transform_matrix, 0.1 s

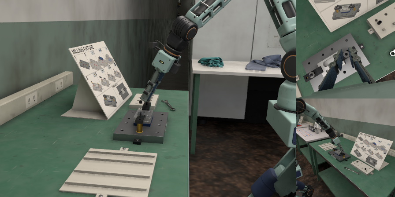R 547 -60 104, 45 -14 -88, -29 -96 0, 20. Base. Camera 413 1092 387, 11 -96 -25, -99 -12 3
matrix: 0.846 -0.292 0.447 0.547 -0.257 -0.957 -0.138 -0.060 0.468 0.002 -0.884 0.104; gripper: 0.020
base: 0.000 0.000 0.000

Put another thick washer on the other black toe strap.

matrix: 0.846 -0.291 0.446 0.547 -0.256 -0.957 -0.138 -0.060 0.467 0.002 -0.884 0.099; gripper: 0.012
